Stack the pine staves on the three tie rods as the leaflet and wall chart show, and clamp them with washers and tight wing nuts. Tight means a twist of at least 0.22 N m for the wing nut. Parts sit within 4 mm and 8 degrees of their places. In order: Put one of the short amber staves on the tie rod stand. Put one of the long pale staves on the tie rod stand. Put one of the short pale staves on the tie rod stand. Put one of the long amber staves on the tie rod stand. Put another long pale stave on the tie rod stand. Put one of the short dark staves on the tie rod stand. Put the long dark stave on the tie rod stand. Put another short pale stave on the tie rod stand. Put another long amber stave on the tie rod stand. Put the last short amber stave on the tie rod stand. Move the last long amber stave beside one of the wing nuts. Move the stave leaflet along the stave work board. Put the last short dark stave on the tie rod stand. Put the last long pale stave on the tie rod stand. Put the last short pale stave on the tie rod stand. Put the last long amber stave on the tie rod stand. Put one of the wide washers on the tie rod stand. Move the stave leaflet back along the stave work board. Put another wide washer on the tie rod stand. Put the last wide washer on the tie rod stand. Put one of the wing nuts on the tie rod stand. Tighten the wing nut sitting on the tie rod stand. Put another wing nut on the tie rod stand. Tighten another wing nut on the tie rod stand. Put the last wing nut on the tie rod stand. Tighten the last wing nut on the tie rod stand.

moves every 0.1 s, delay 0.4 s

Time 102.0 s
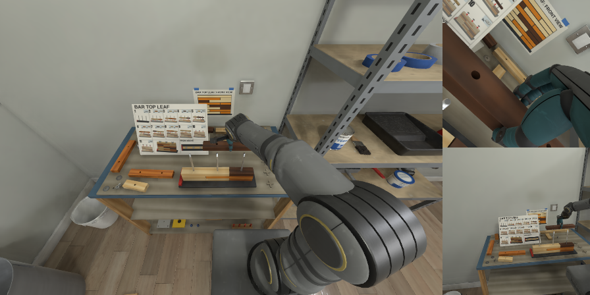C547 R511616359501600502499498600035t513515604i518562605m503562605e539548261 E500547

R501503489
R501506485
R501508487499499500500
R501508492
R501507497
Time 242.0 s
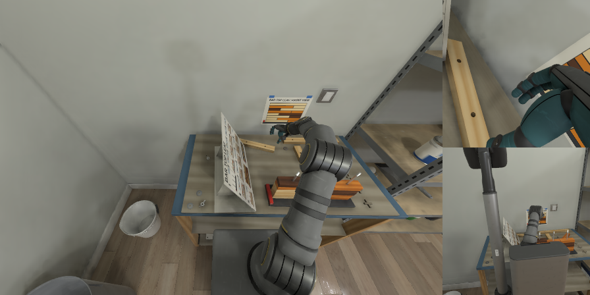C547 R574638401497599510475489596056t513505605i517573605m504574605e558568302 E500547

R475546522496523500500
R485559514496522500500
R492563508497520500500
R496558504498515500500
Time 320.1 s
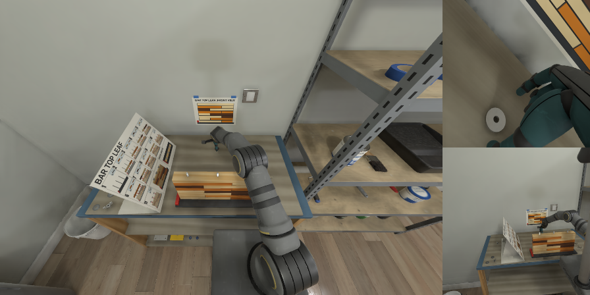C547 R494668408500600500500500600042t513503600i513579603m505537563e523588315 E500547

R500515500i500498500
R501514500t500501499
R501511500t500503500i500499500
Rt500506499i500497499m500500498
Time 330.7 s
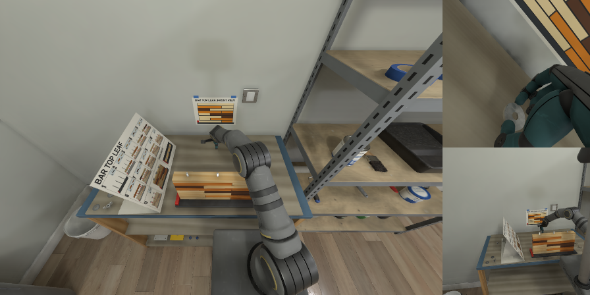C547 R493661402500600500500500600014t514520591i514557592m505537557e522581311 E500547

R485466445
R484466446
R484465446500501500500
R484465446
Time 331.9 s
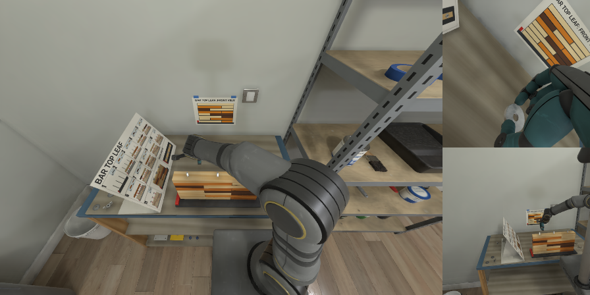C547 R478627348499600501501499600014t514520591i514556592m505537557e530550270 E500547

R494504479
R497504490
hold
hold
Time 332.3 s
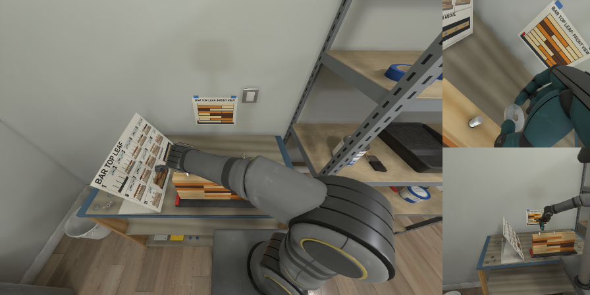C547 R472620330499600501501499600014t514520591i514556592m505537557e537548261 E500547

hold
hold
hold
hold
R501500501
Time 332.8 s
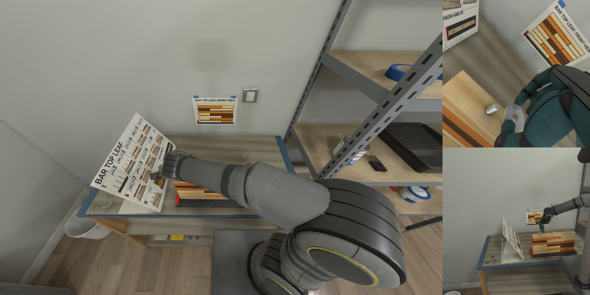C547 R472621327500600501501499600014t514520591i514556592m505537557e537548261 E500547

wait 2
R494501503500499495500
R488503504500499491500
R485505505499499489500
R487507504499500491500
R493507503
R497506502
R500504501
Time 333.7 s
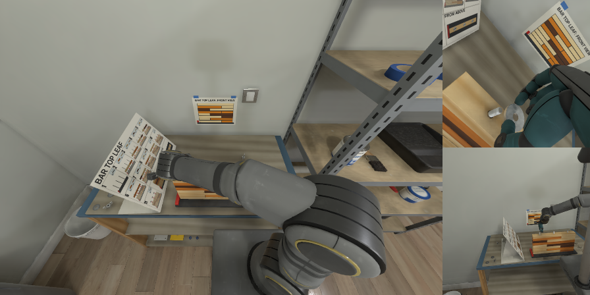C547 R469621328506600501500499600014t514520591i514556592m505537557e534549263 E500547

R501504501
R501504501
R501504501
R501503501
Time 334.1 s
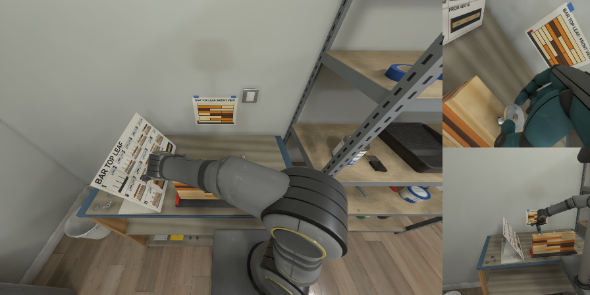C547 R467624329512599500500500600014t514520591i514556592m505537557e528550266 E500547

hold
hold
hold
R501497501
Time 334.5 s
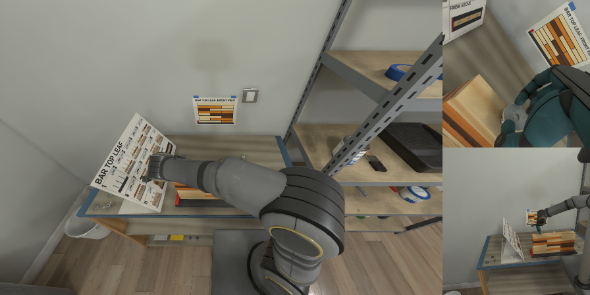C547 R467625329512599500500500600014t514520591i514556592m505537557e528550267 E500547

R501494501
R501491501
R502491500500500501500
R505492499500500507500
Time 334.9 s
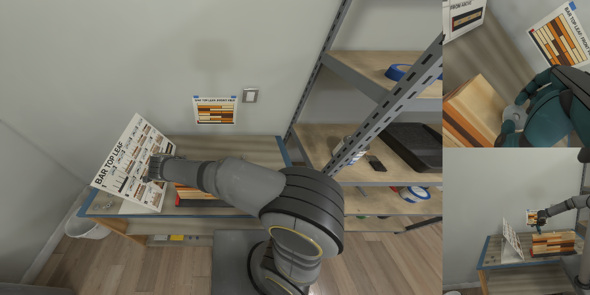C547 R467625329512599500500500600014t514520591i514556592m505537557e528550267 E500547

R508494499500500515500
R511495499501500521500
R512495498500500524500
R513496498500500524500
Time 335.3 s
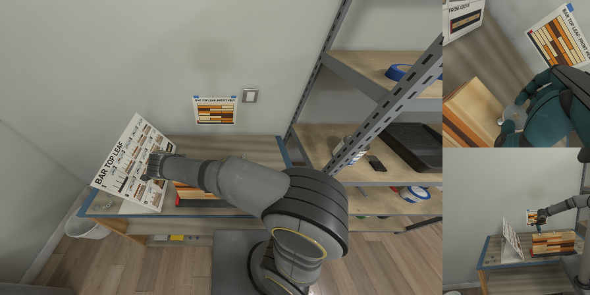C547 R467623329511599500500500600014t514520591i514556592m505537557e529550266 E500547

R511496498500500523500
R509497499500500517500
hold
hold
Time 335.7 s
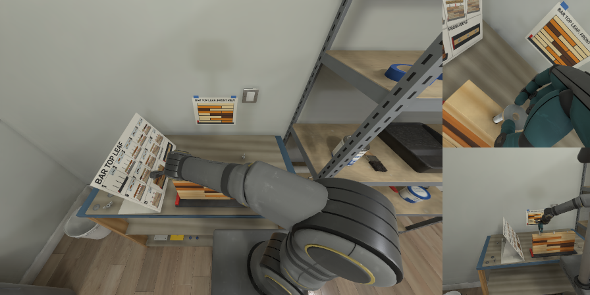C547 R469621328488599500500500600014t514520591i514556592m505537557e537548261 E500547

R501500501
hold
hold
R496501502
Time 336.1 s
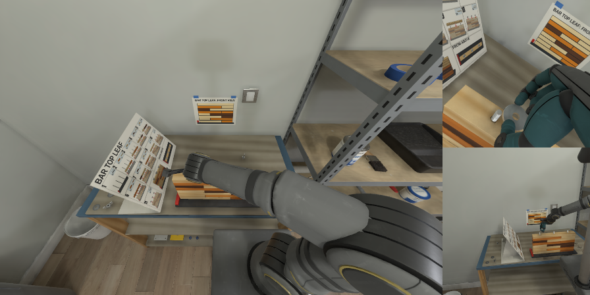C547 R471620328470596500500500600014t514520591i514556592m505537557e545548256 E500547

R491503503501500500500
R489506504
R490507503
R494506502
R498505502
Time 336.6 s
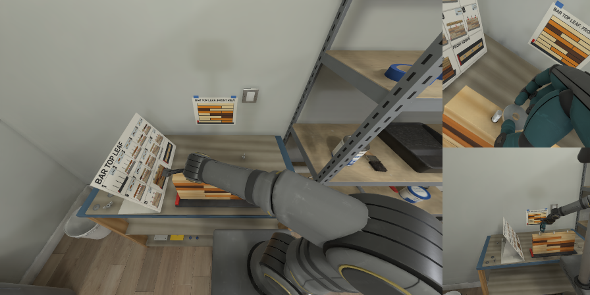C547 R470621328470596500500500600014t514520591i514556592m505537557e544548256 E500547

R500505501
R501505501
R501505501
R501504501
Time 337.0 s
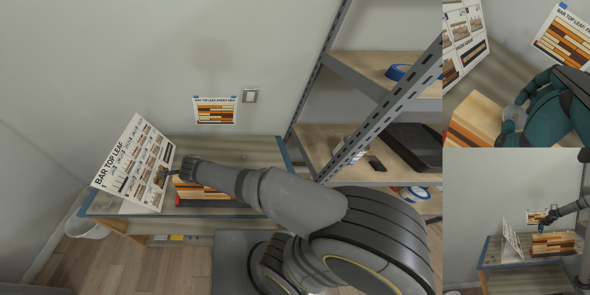C547 R467623329471596501500499600014t514520591i514556592m505537557e541548258 E500547

hold
hold
hold
R501503500
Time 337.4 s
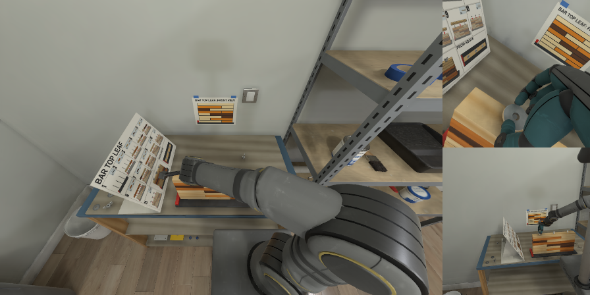C547 R467625329471596501500499600014t514520591i514556592m505537557e540548259 E500547

R501507500
R501509500
R501509501
R501507501
R501505501
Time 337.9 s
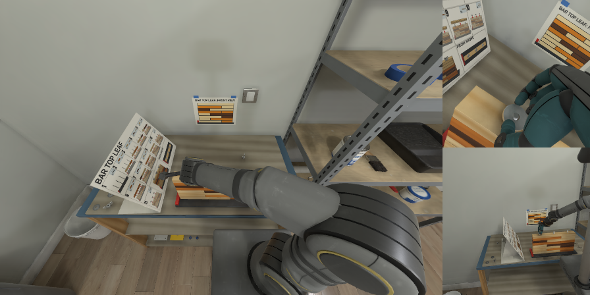C547 R467625329470596501500499600014t514520591i514556592m505537557e540548259 E500547

hold
hold
hold
Ri501497499
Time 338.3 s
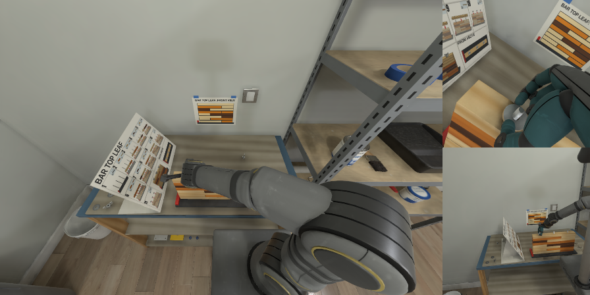C547 R467629329471596501500499600014t514520591i514556592m505537557e539548260 E500547

Rt500501500i500499500
R501499501t500499500i500501500
Rt500498500
Rt500497500i500503500
Rt499494501i499507500m500500502
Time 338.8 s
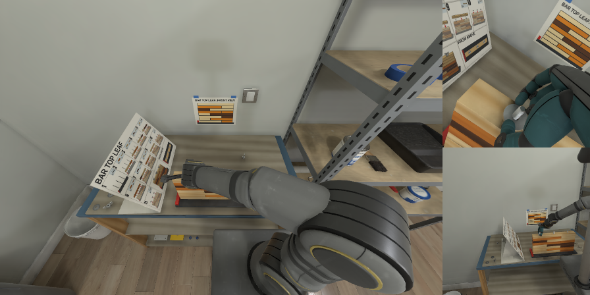C547 R467629329471596501500499600014t514520591i514556592m505537557e539548260 E500547

Rt499494500i499508500m500500504
Rm500500504
Rt500498499m500500503
hold
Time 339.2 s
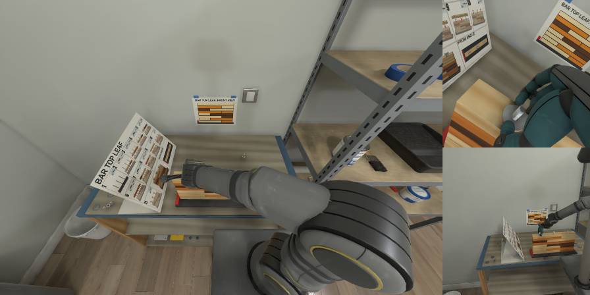C547 R467629329471596501500499600017t514518591i514558592m505537557e539548260 E500547

Rm500500501
hold
hold
R501487500
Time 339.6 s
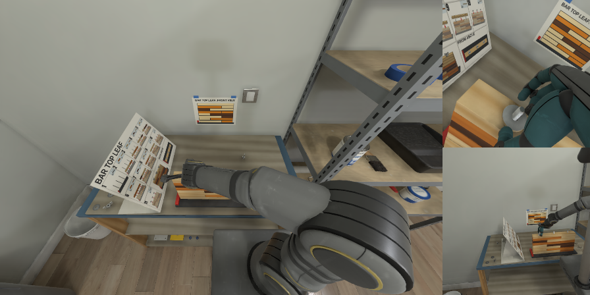C547 R467629329471596501500499600026t513513590i513565592m505537562e539548260 E500547

R500475502500498500500
R497465506498493499500
R494465512496487497500
R490470517494482496500
R488475521493479495500
R488479522494478495500
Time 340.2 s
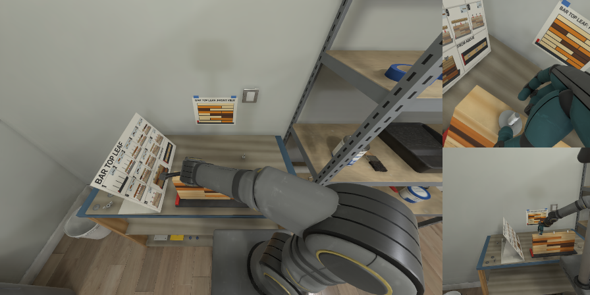C547 R466623329471596500498499600026t513513590i513565592m505537562e541548259 E500547

R488481522494478495500
R491482521495479495500
R495483520495479494500
R501483519496478494500
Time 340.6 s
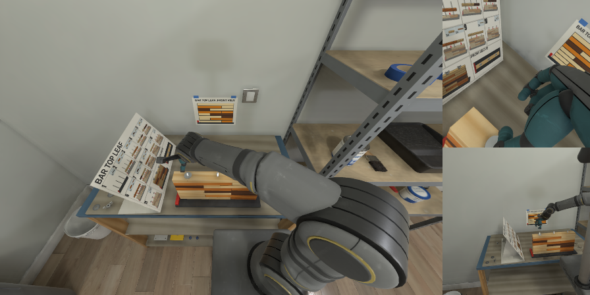C547 R463614334476597489480506598026t513513590i513565592m505537562e539548261 E500547

R506483518496478494500
R511483516496478494500
R515483514496478494500
R519485511497478493500
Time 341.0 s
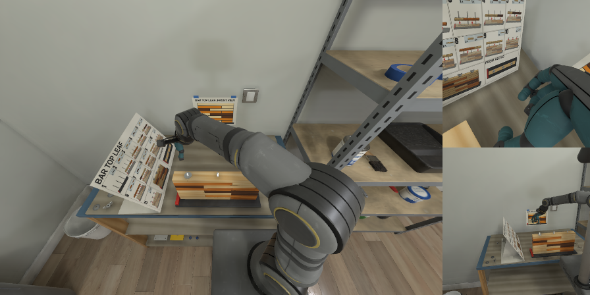C547 R461608341489597478455515588026t513513590i513565592m505537562e531550270 E500547

R522486509497478493500
R524486508498478492500
R526486508498479492500
R527486508499480493500
